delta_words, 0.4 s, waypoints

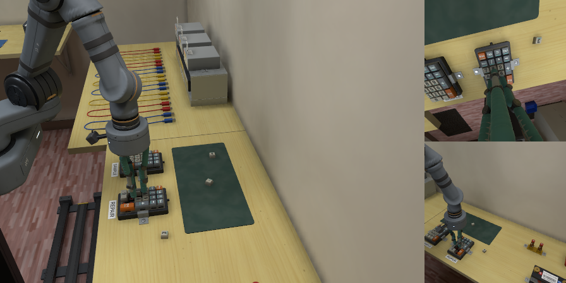R -207 634 756, 0 100 0, 65 0 -76, 20. Base. Camera 687, 0 54 84, 100 1 0

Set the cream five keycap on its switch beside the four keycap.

R down 8 away 1 tipaway 1 close 2 B500500500
